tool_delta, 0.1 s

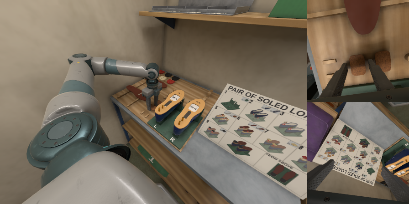R 406 154 31, 14 84 52, -97 0 26, 128. L -7 509 490, 0 100 0, 68 0 73, 56. Base. Camera 541, 0 69 72, 100 0 0

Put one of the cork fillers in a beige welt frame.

L500499500500500500479 B500500500
